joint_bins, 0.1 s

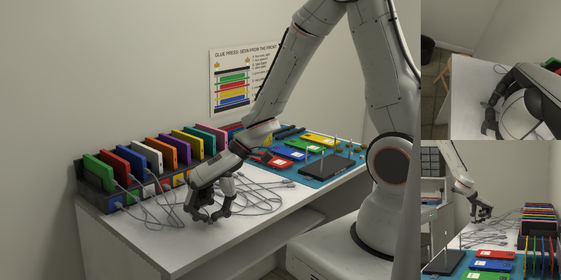R joints -8 17 134 -91 -42 64, 451 198 19, -5 7 -100, 41 91 4, 0, tips 25 53 154, 26 80 156, 9 64 90, -15 61 80, -31 59 73. Torso joints 518. Base. Camera -317 684 572, 79 -51 -34, -55 -84 -2

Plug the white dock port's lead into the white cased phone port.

132 124 133 137 135 117 0 128 128 128 128 127 128 128 128 128 128 128 128 128 128 128 128 128 128 128
